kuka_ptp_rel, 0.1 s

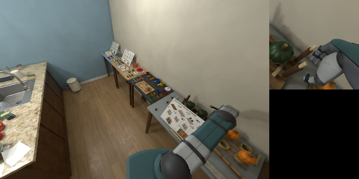R joints 62 75 47 20 -2, 437 -673 240, -1 -2 -100, 50 -87 1, 38, tips 15 20 124, 24 73 125, 7 73 125. Torso joints 936. Base. Camera 23 166 1033, 73 -6 -68, -8 -100 0

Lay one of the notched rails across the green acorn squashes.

PTP_REL {A1 1.38, A2 -1.77, A3 4.31, A4 -2.53, A5 -1.06}
GRIP(39.6)
SET_index({index_x 0.0, index_y 0.9, index_z 0.0})
SET_middle({middle_x 0.0, middle_y 0.9, middle_z 0.0})
